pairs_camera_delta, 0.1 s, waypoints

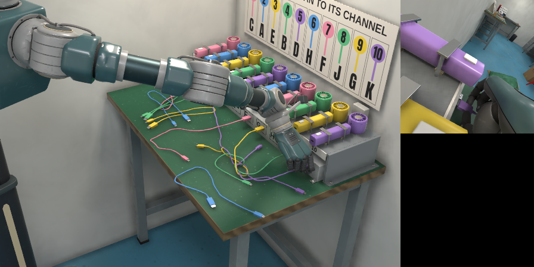R 294 108 1413, 16 79 59, 49 45 -74, 3, tips 17 34 106, 18 59 107, 7 45 62, -10 43 56, -22 41 51. Base. Camera 892, 0 -83 -55

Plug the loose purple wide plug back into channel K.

position x=+6 y=-4 z=+2 rotation rx=+0.7 ry=-0.1 rz=+0.2 grip=-3 thumb thumb_x=+4 thumb_y=+19 thumb_z=-11 index index_x=+4 index_y=-19 index_z=-13 middle middle_x=+0 middle_y=+0 middle_z=+0 ring ring_x=+0 ring_y=+0 ring_z=+0 little little_x=+0 little_y=+0 little_z=+0 | base forward=+1 left=+0 turn_left=+0.0
